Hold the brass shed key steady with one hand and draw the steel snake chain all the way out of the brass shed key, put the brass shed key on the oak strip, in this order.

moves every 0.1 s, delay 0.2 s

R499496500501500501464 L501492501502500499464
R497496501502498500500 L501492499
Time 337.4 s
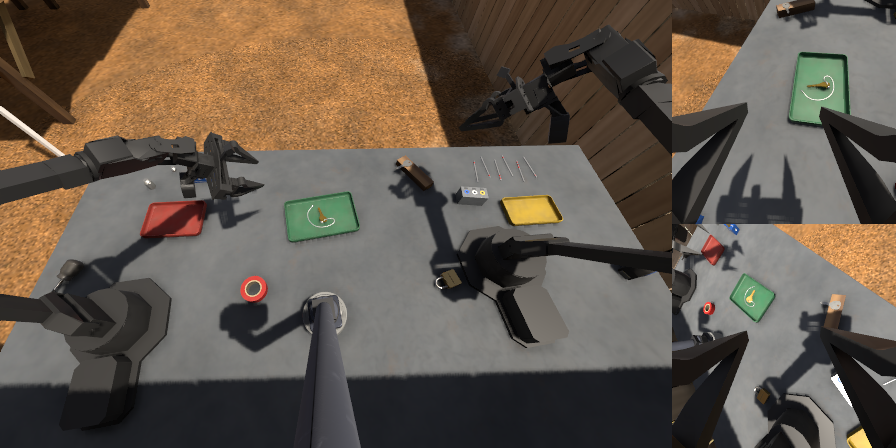C562 R570594361430571512555543572066 L455624350568568528533505406066

R494496501504495499500 L501491497
R488497500507489497500 L501491494
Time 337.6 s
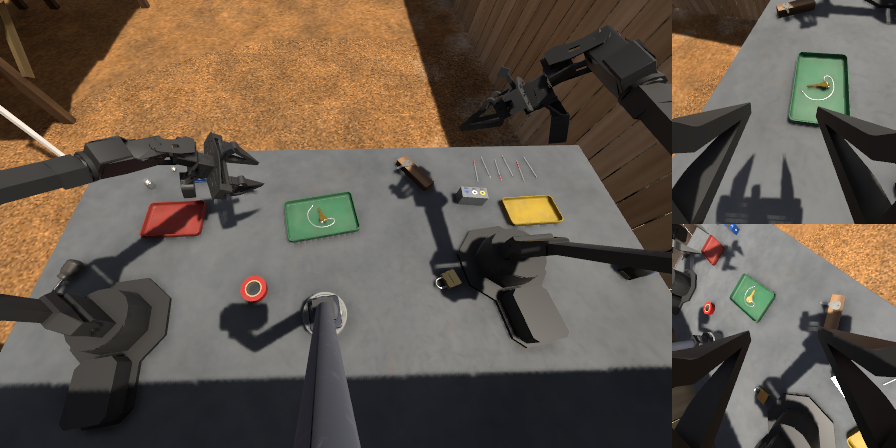C562 R570594361430571512555543572057 L455624350568568528533505406055

R482498499510482494500 L502491492
R473501497513474492500 L504491490502499500500
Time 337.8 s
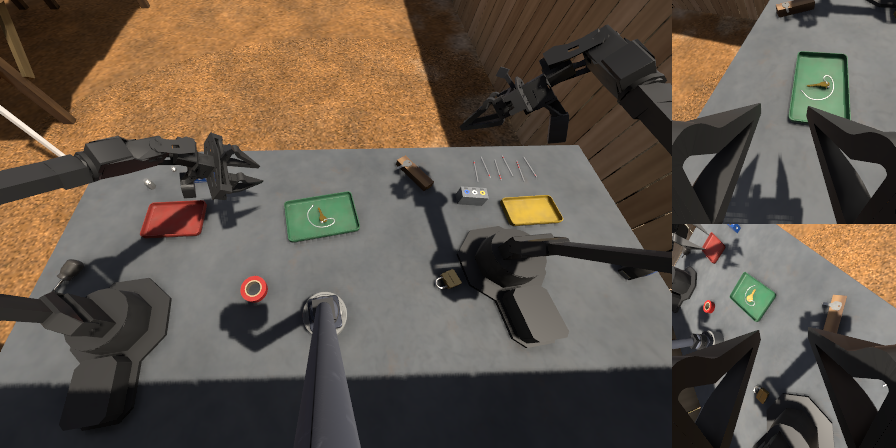C562 R569594361430571511554542573039 L455624349568568527533505406037

R463504495515466490500 L505491488502499500500
R453509492518457489500 L507492485502499500500
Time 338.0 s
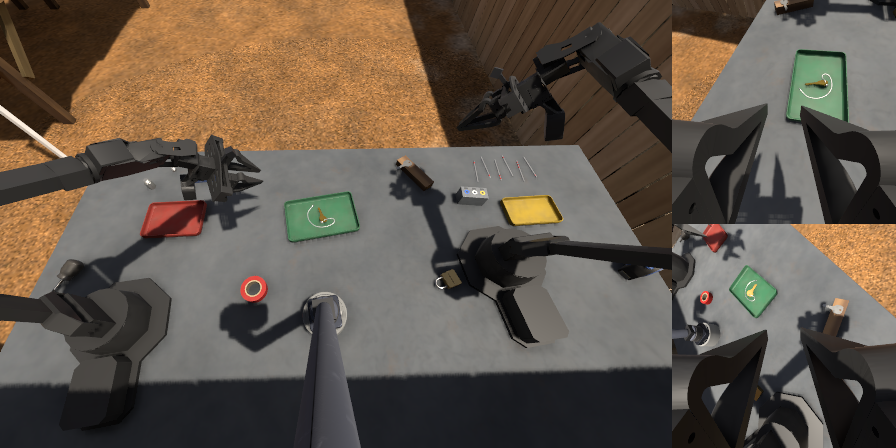C562 R566594361432573507547536580030 L455625348568569527533505406030

R445514489521449488500 L507494483501500501500
R439518487524444488500 L508496481501500501500
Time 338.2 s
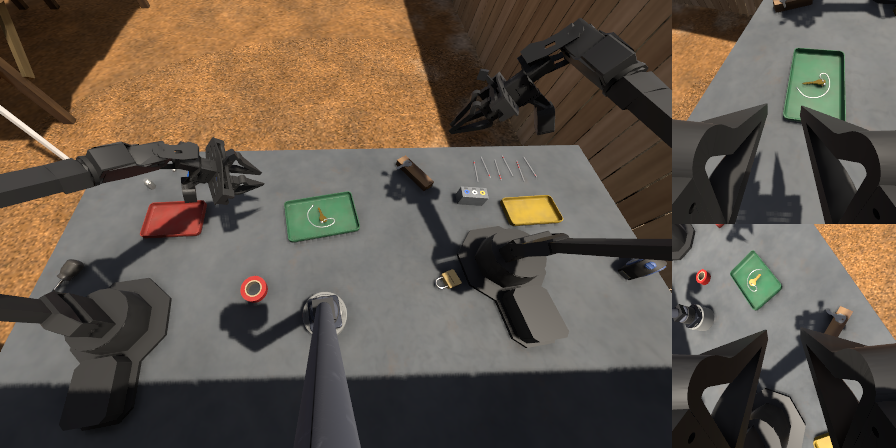C562 R561596359435576501533527590030 L456625346567570527534504406030

R435521486525441489500 L509497480501500502500
R433524485525441490500 L510502479500500502500
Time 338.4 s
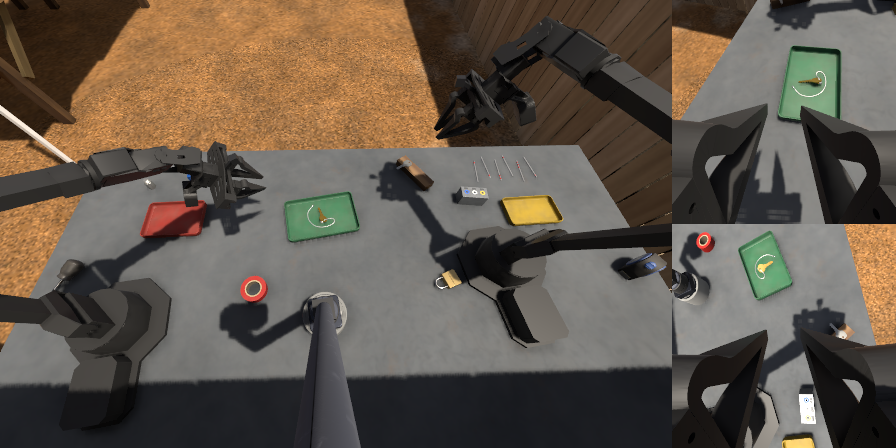C562 R553599357442581492508515598030 L457626344565571526534504406030

R433526485524441491500 L510508478499501503500
R433529485524442492500 L510512479499501503500
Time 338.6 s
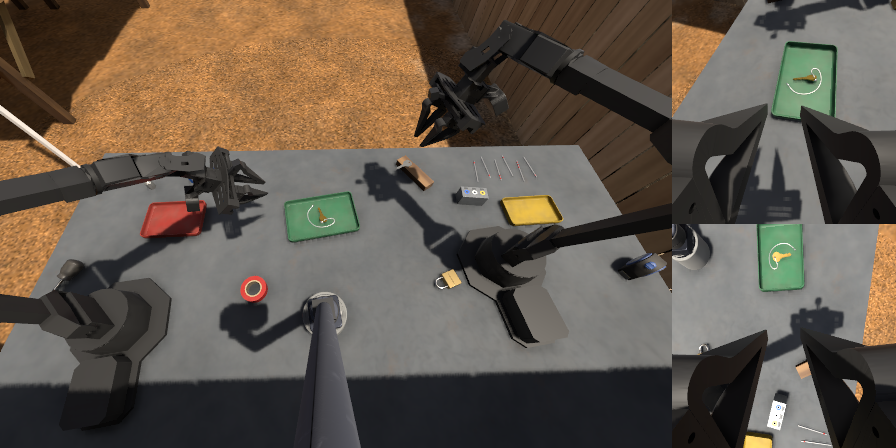C562 R543602355451586486477503597030 L458628341564573525534503406030

R434531486524443492500 L510513480499501503500
R434534487524445493500 L511515481499500504500
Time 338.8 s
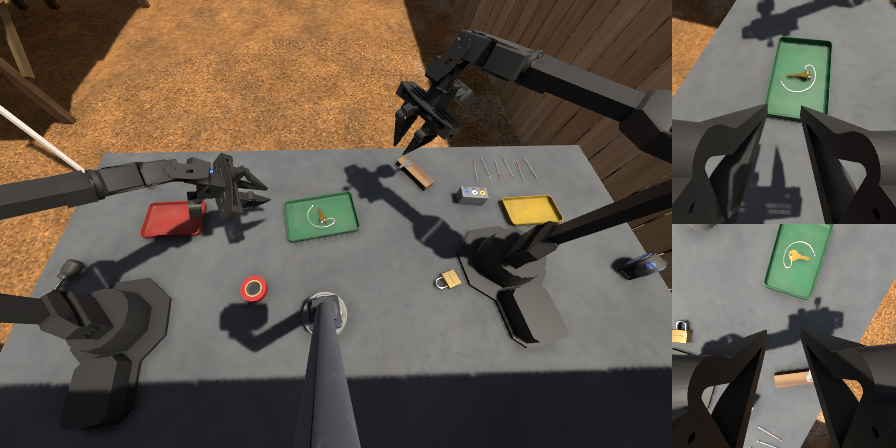C562 R533607353461590483447493585030 L460630337562574524534503406030

R434535488523446494500 L511516483499500504500
R435537489521448495500 L510517484499500504500
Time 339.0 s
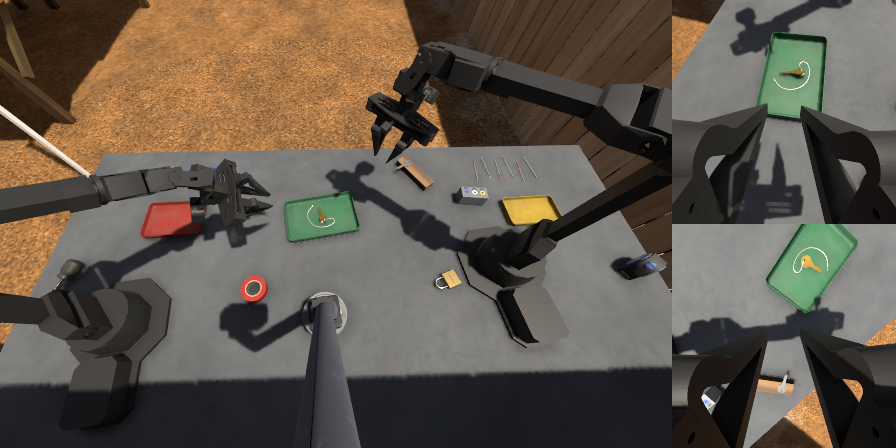C562 R524613351471594483423487563030 L461632334561575523533502406030

R438539489520449495500 L510518485499501504500
R443542490518454494500 L511517487499501504500
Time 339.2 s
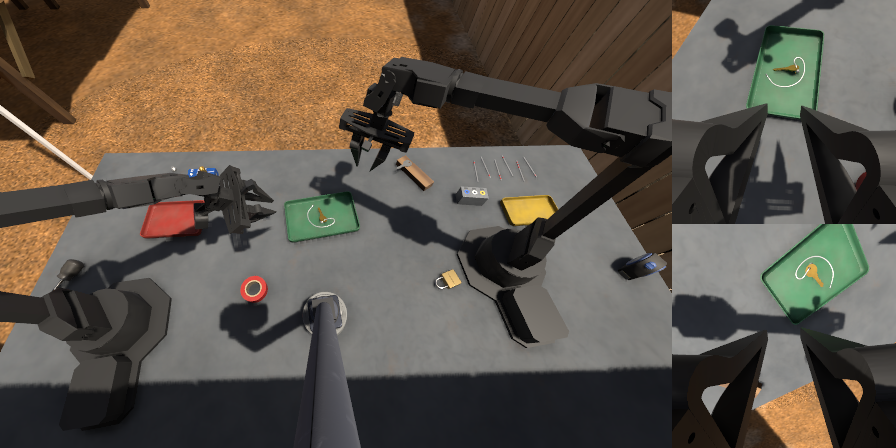C562 R514619349479597487408485536030 L463634332559577523534502406030

R447544490515459494500 L514514490
R455544492512467494500 L514511494500501502500
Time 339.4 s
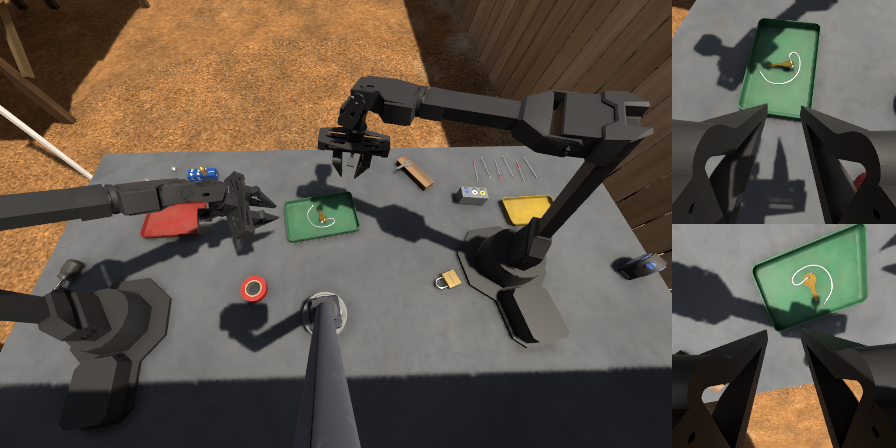C562 R505626347485599492401486508030 L464637330558579522533502406030

R463542493509473494500 L513510498500500501500
R473537495506481495500 L512507501500500501500
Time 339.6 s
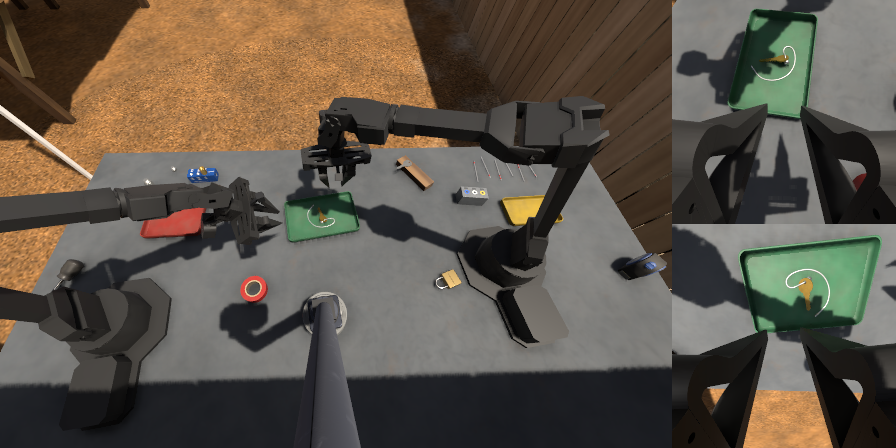C562 R498633345491600497402490485030 L465640328556580521533502406030

R480530497504487496500 L511506502500500501500
R487522499502493497500 L510503503
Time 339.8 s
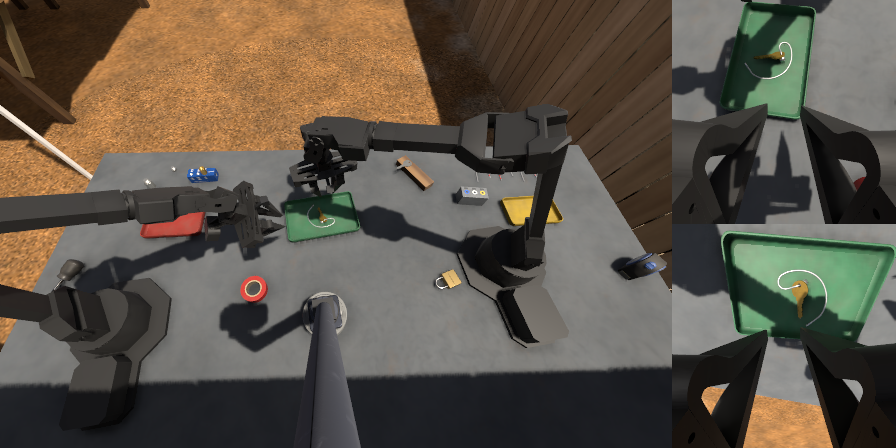C562 R493641344495600500404495471030 L467643327555581520533501406030

R491513500 L508501503
R493506500 L507499503
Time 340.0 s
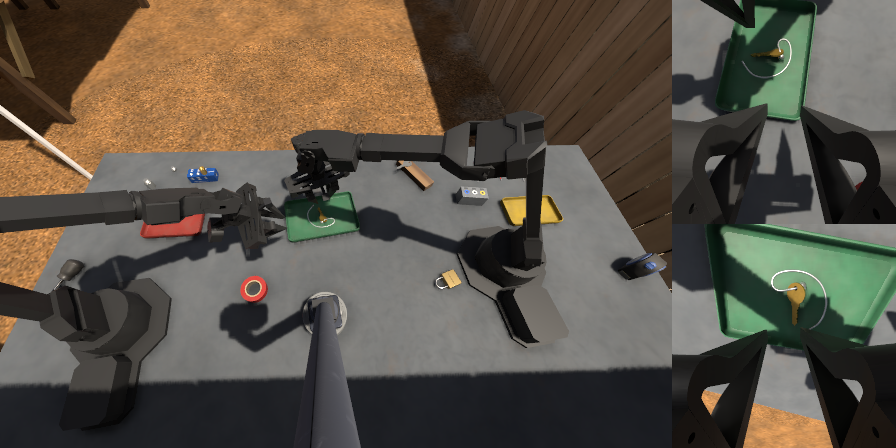C562 R491647344499600501406499465030 L467645327553582520533501406030

R494500500501499501500
hold
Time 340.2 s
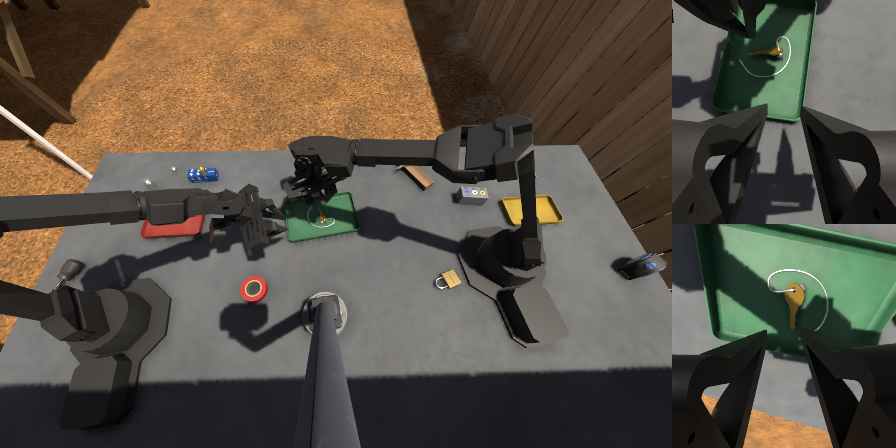C562 R490650344501600501407501464030 L468646327553583519533501405030

hold
R495495501501499502491
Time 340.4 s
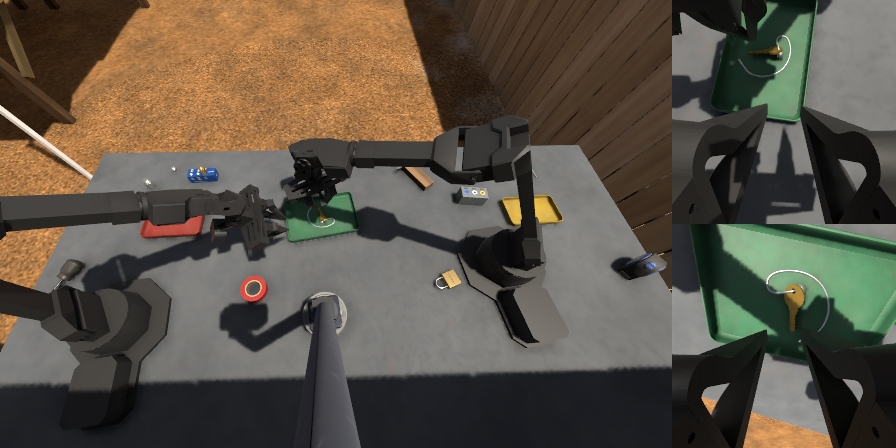C562 R490651343501600501407501463030 L468646327553583519533501406030

R497499501499501502500
R499504500497502503500
